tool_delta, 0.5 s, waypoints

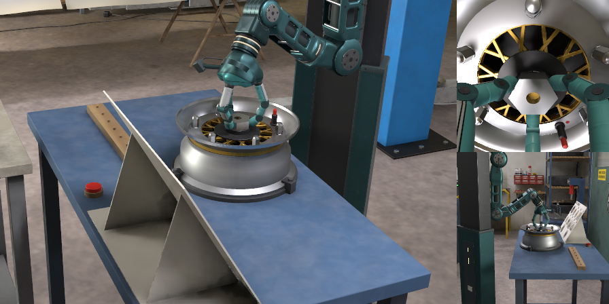R 51 681 1567, -1 100 -1, 58 1 82, 45, tips 0 -30 151, 27 15 152, -27 16 151. Base. Camera 813, 2 44 90, 100 -4 0

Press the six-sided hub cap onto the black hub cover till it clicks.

R500500497500500500485t500532484i461477473m538478474 B500500500
